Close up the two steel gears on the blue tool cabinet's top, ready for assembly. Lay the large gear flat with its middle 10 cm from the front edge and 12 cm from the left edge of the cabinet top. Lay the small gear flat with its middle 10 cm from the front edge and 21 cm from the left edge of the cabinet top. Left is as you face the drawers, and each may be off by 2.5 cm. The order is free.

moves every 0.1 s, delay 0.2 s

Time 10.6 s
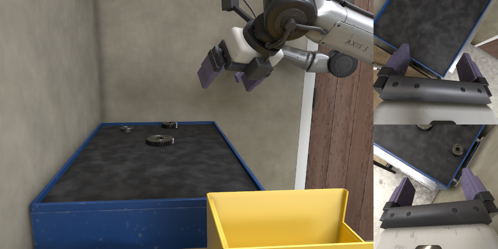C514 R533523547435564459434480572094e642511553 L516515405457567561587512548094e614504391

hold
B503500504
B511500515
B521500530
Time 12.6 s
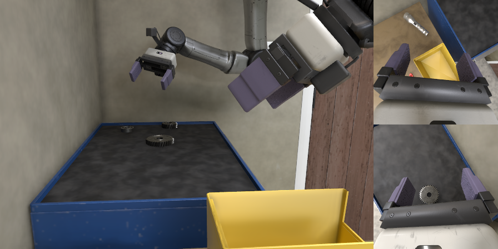C514 R467523486463564433408480532094e560511543 L519515352433567533553512584094e612504387

hold
R501502505500503499484
R502505511501506497500
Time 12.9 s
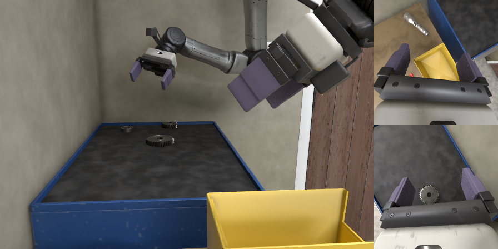C514 R467523486463564433408480532094e560511543 L519515352433567533553512584094e612504387

R503508519502509495500
R503510525502512494500
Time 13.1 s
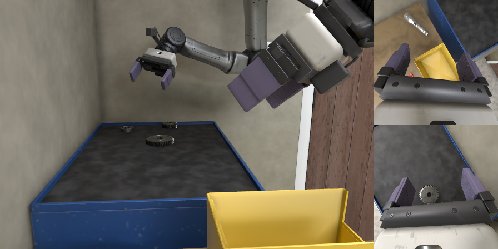C514 R467523487461565434408481535094e562511543 L519515352433567533553512584094e612504387

R505512528502514493500
R505512528502515492500
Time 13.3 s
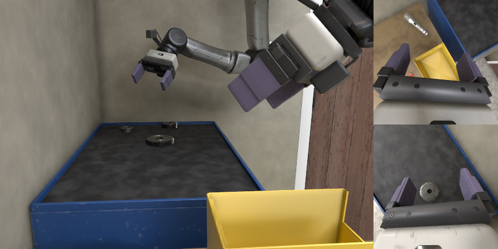C514 R468525492459567439411484542079e565510542 L519515352433567533553512584094e612504387

R504512528503515492500
R504512529503515493500
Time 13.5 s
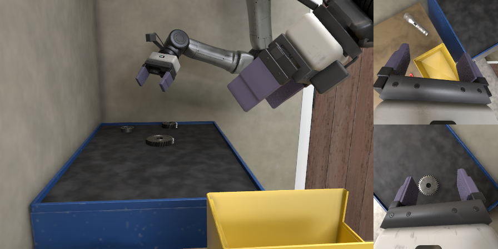C514 R469528498457571444415488551078e568510541 L519515352433567533553512584094e612504387

R505512529502515493500
R506512529502515492500
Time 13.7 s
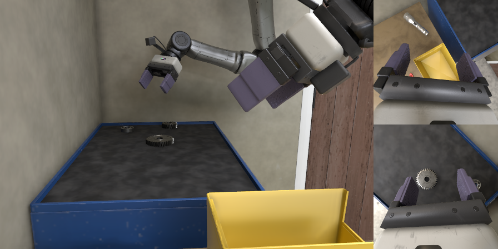C514 R470531505455575451421492560078e571509540 L519515352433567533553512584094e612504387

R506512529503515492500
R505512528503515493500
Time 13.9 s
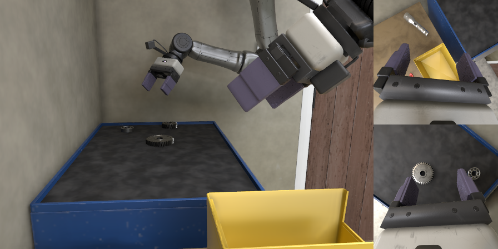C514 R471533511454578457428495569078e573509539 L519515352433567533553512584094e612504387

R505512528503515492500e504499497
R505512528503514492500
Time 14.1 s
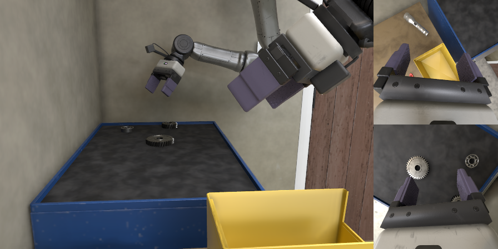C514 R472536517454581464436498577078e574509537 L519515352433567533553512584094e612504387

R505512529503514493500
R506514528502515493500
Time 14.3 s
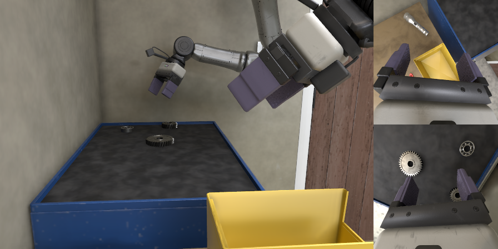C514 R473538524455585471445500583078e575508537 L519515352433567533553512584094e612504387

R506515527502515492500
R505517525503515492500
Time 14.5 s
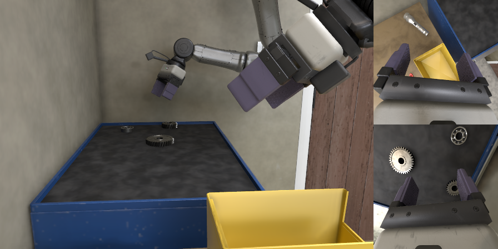C514 R474541530457587477454501589078e575508536 L519515352433567533553512584094e612504387

R505520523503515493500
R505522520502514493500
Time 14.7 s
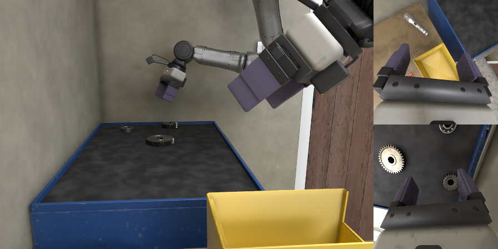C514 R475545536460590484465502594078e574509534 L519515352433567533553512584094e612504387

R504522515502513493500e493503494
R502520510502511494500e493503494
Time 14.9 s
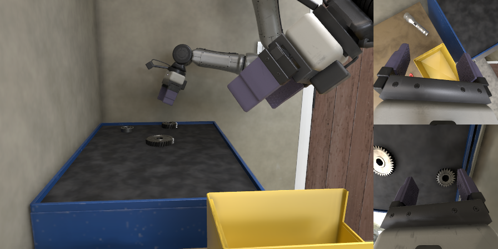C514 R476550541464593489476502597078e573509532 L519515352433567533553512584094e612504387

R501516505502508496500e494502493
R501510502501505497500e496501494
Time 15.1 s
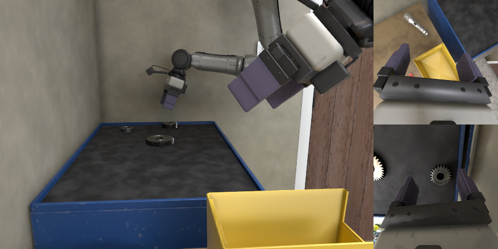C514 R477554544468594494485501599078e572510531 L519515353433567533553512584094e612504387

R501505500501503499500e498500497
Re500500499
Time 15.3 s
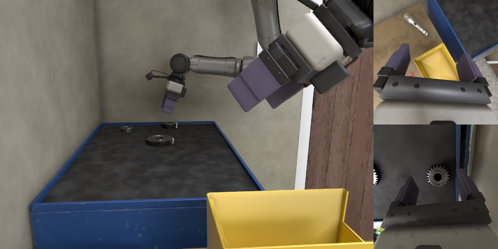C514 R477558545470595497490500600078e571510529 L519515352433567533553512584094e612504387

hold
hold
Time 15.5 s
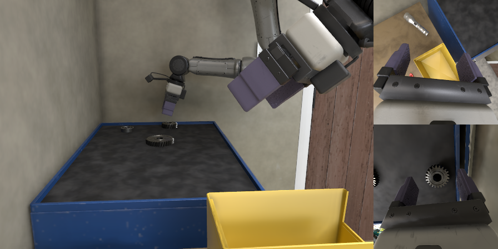C514 R477558545471596498492500600078e571510529 L519515352433567533553512584094e612504387

R501508501500500500490
R502518501
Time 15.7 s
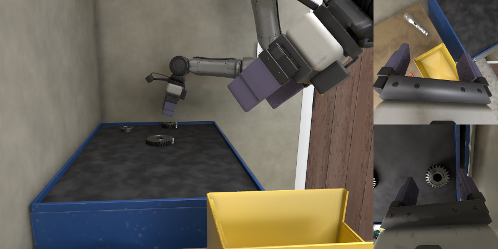C514 R477558545470596498492500600078e571510529 L519515352433567533553512584094e612504387

R501523500
R500523499
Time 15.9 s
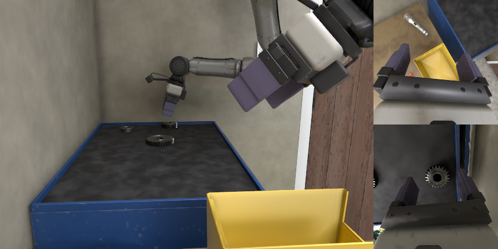C514 R478561545471596498492500600078e571510529 L519515352433567533553512584094e612504387

R500518500
R501512500
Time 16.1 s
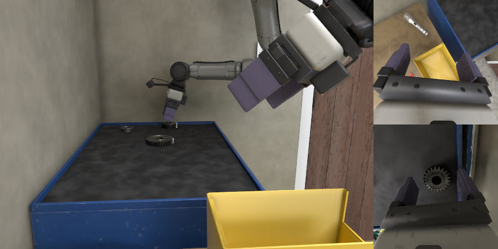C514 R478566545471596498492500600075e570510528 L519515352433567533553512584094e612504387

hold
R500501500
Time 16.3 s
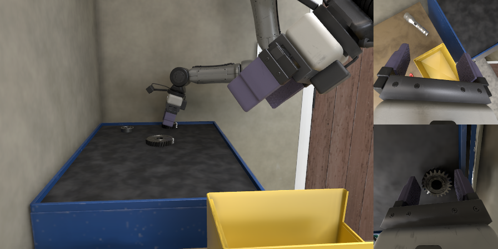C514 R478570545471596498492500600068e570510528 L519515352433567533553512584094e612504387

hold
hold
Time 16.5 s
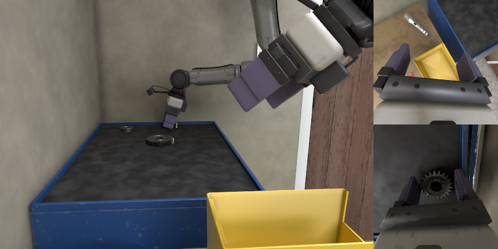C514 R478570545470596498492500600068e570510528 L519515352433567533553512584094e612504387

R500500500500500499460
R500500500500500499460
R500500500500500500460
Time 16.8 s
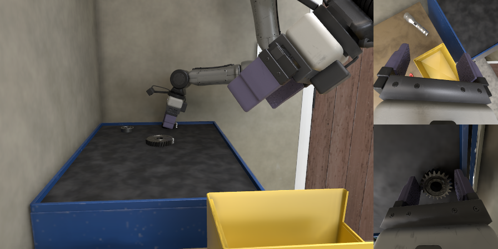C514 R478570545471596498492500600068e570511528 L519515352433567533553512584094e612504387

hold
R500500500500500500460
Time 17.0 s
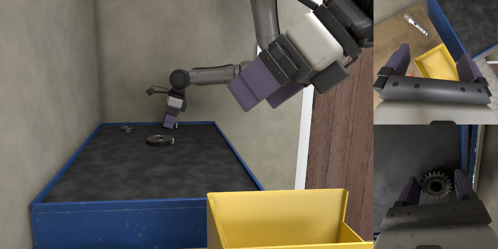C514 R478570545471596498492500600065e570511528 L519515352433567533553512584094e612504387

R500500500500500500460
R500500500500500500490
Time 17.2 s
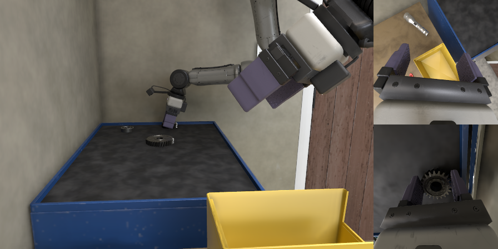C514 R478570545471596498492500600054e570511528 L519515352433567533553512584094e612504387

R500500500500500500490
R500495500500500500490
R500487500e503499503
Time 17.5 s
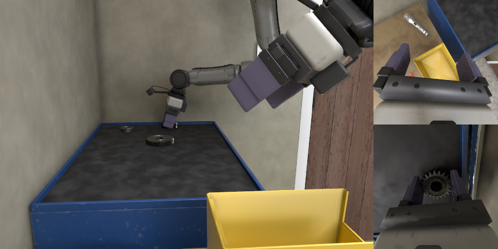C514 R478570545471596498492500600054e570511528 L519515352433567533553512584094e612504387

R501478492500498500500e506498500
R505473479500495500500e511497493
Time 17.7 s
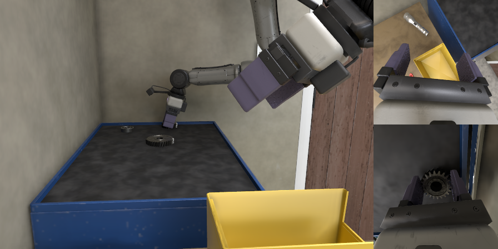C514 R478569545471596498492500600054e570510528 L519515352433567533553512584094e612504387

R509478465500493500500e515496493
R511489456500490500500e516495502
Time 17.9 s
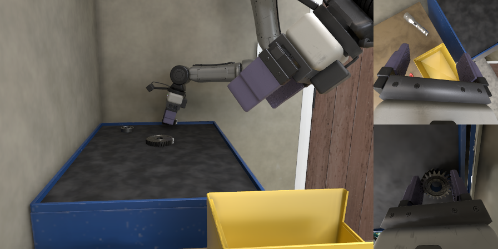C514 R479564542471596497490500599054e572510527 L519515353433567533553512584094e612504387

R513497451499487500500e515495506
R514500450499485500500e512496506
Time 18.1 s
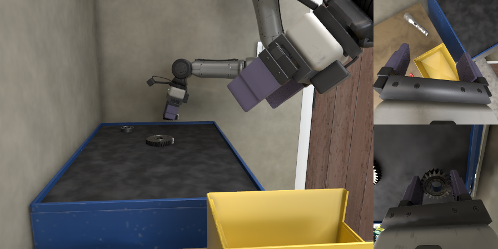C514 R481559534471596496484500599054e576509527 L519515352433567533553512584094e612504387

R513500450499485500500e509497505
R513500451500484500500e505498504
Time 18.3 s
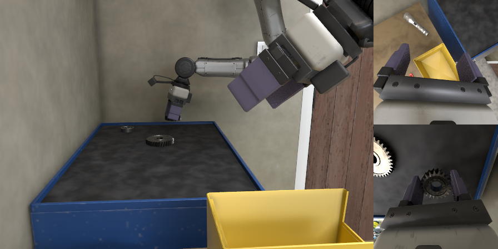C514 R484559523472596492474500596054e579508528 L519515352433567533553512584094e612504387

R513500452500483500500e503499499
R513500453500483500500e501500497
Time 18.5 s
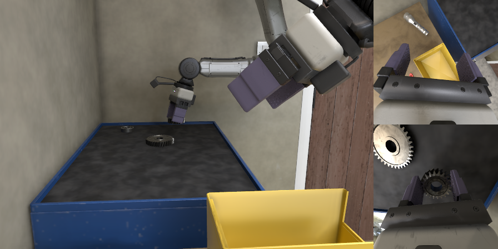C514 R487559512473596489463500593054e580507529 L519515352433567533553512584094e612504387

R513500453499483500500e497501501
R512499454499483500500e495502499
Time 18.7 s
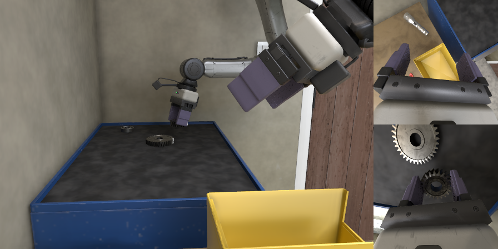C514 R490559501475596486451500587054e581507528 L519515352433567533553512584094e612504387

R513499454500484500500e495502492
R513499452500484500500e492502491
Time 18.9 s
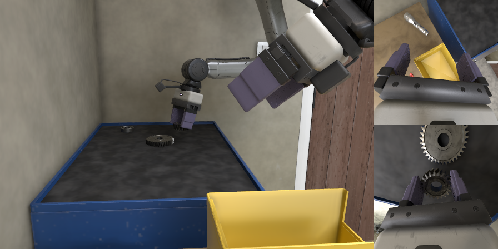C514 R493559491477596482440500580054e580508528 L519515352433567533553512584094e612504387

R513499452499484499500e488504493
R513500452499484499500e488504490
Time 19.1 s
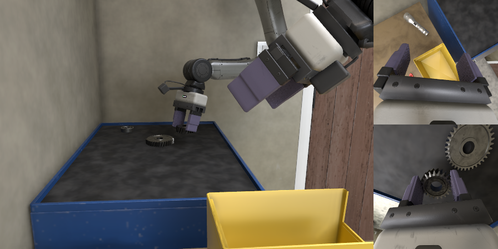C514 R496559481479596480430500572054e578508526 L519515352433567533553512584094e612504387

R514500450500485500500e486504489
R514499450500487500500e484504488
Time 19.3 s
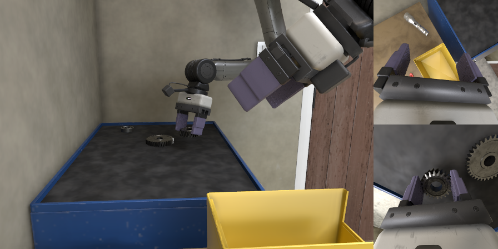C514 R499559470482596477422500563054e576509524 L519515352433567533553512584094e612504387

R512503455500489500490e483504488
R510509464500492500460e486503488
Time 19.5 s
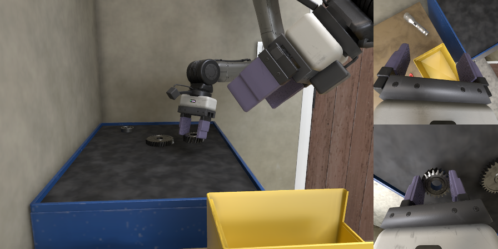C514 R503559459484596475416500554044e572510521 L519515352433567533553512584094e612504387

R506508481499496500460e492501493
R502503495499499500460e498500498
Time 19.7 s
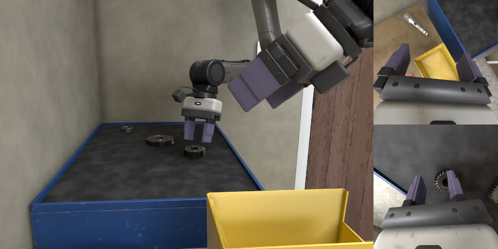C514 R505560449486596475412500547044e569510518 L519515352433567533553512584094e612504387

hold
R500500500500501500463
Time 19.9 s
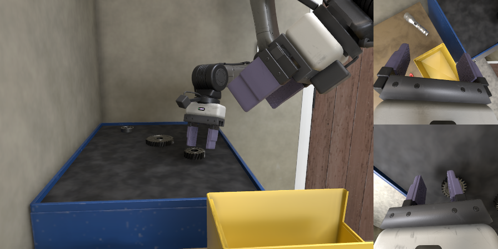C514 R506562446487596474411500545042e568510518 L519515352433567533553512584094e612504387

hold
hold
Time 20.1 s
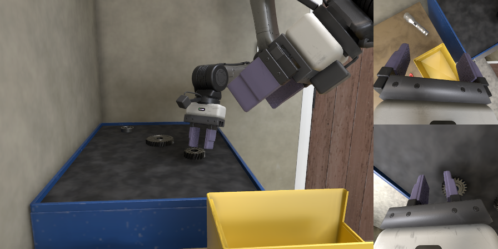C514 R506562446487596474411500545024e568510518 L519515352433567533553512584094e612504387

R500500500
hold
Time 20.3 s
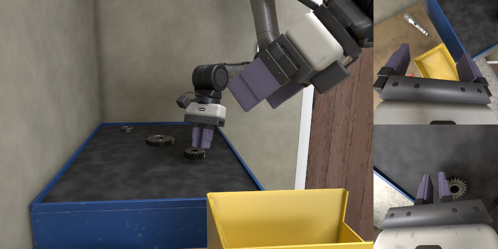C514 R506562446486596474411500546006e569510517 L519515352433567533553512584094e612504387

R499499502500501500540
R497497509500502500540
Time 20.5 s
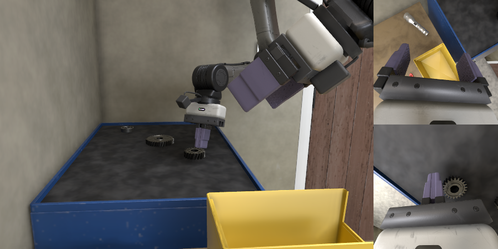C514 R506562446487596474411500546000e569510517 L519515352433567533553512584094e612504387

R494495516500504500540
R491493523500507500540
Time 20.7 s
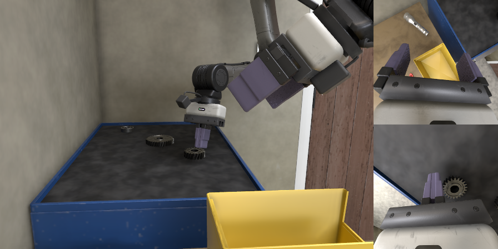C514 R506562447486596474412500547000e569510518 L519515352433567533553512584094e612504387

R491492524500507500540
R493494519500505500540e502500509
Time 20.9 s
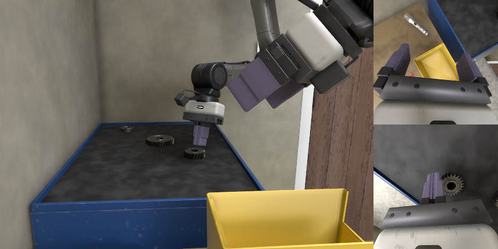C514 R504560451485596474413500550008e570510520 L519515352433567533553512584094e612504387

R495497510500504500540e499500506
R498499504500502500540
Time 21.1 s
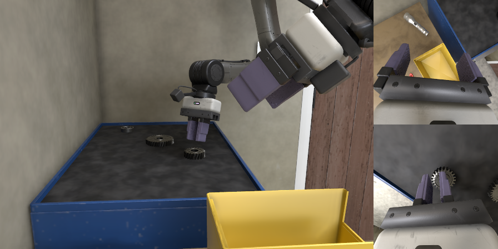C514 R502558456484596475416500554026e571510522 L519515352433567533553512584094e612504387

R500500501500500500538
hold
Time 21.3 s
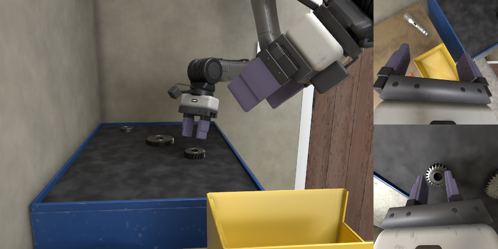C514 R501558458483596475418500557044e571510523 L519515352433567533553512584094e612504387

hold
hold
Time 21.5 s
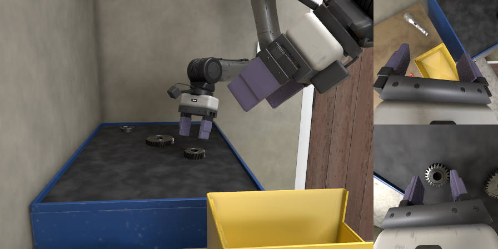C514 R502558458484596475417500556062e571510523 L519515352433567533553512584094e612504387

hold
R500509500501500500490
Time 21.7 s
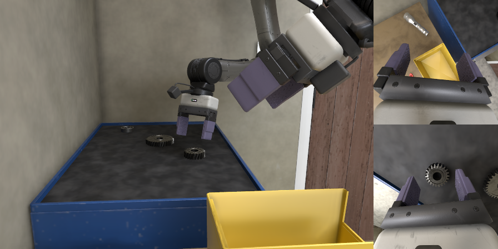C514 R502558458484596475417500556078e571510523 L519515352433567533553512584094e612504387

R500518499
R500523499
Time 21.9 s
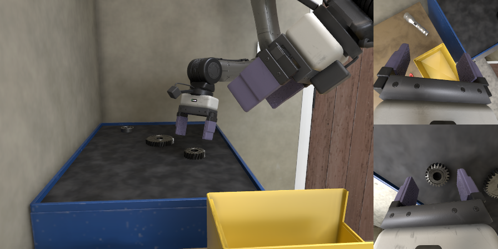C514 R502558458483596476417500556078e571510523 L519515352433567533553512584094e612504387

R500524500
R500519500
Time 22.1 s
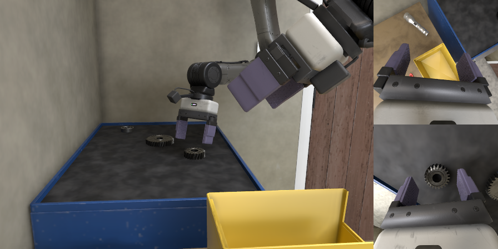C514 R502563458484596476417500556072e570510522 L519515352433567533553512584094e612504387

R500511500
R500505500e503500496
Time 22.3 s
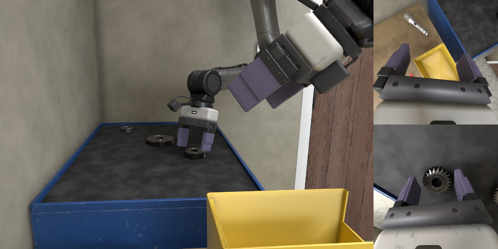C514 R502569458484596476417500556068e570510522 L519515352433567533553512584094e612504387

hold
hold
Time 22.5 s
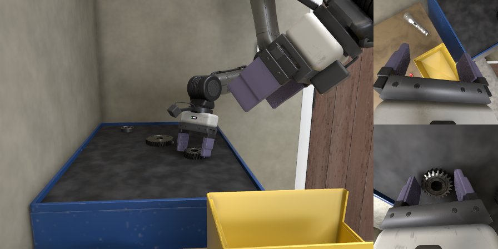C514 R502570458484596476417500556068e570510521 L519515352433567533553512584094e612504387

hold
R500499500500500500460
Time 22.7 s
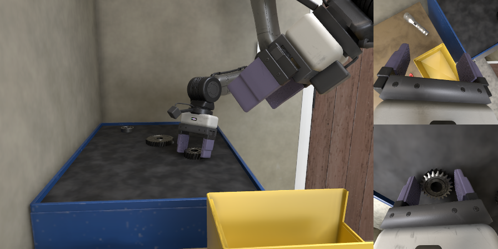C514 R502571458484596476417500556068e570510521 L519515352433567533553512584094e612504387

R500500500500500500460
R500500500500500500460
hold
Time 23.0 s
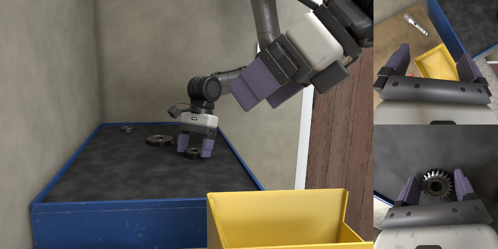C514 R502571458484596476417500556068e570510521 L519515352433567533553512584094e612504387

R500500500500500500460
R500500500500500500460
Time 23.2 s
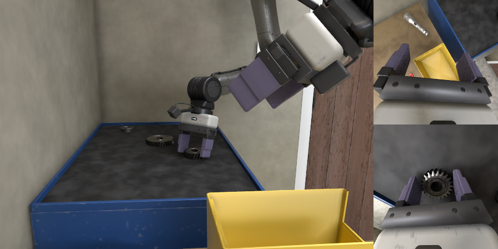C514 R502571458483596476417500556055e570510521 L519515352433567533553512584094e612504387

R500499500500500500490
R500493500500500500490
